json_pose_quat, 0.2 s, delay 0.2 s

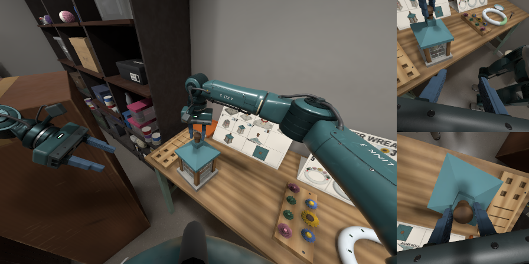R 537 -9 255, -1 0 -100, 19 98 0, 37. L 374 257 314, 2 -79 -61, -100 -3 0, 58. Base. Head -1 38. Camera 116 -2 603, 79 -2 -61, -3 -100 0
{"right": {"position": [0.537, -0.009, 0.255], "rotation": [0.005, -0.094, -0.996, 0.000], "gripper": 0.037}, "left": {"position": [0.374, 0.257, 0.314], "rotation": [0.305, 0.643, -0.627, 0.316], "gripper": 0.058}, "base": [0.000, 0.000, 0.000], "head": [-0.026, 0.662]}

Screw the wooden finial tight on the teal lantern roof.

{"right": {"rotation": [0.005, -0.037, -0.999, 0.000], "gripper": 0.027}, "head": [-0.028, 0.661]}
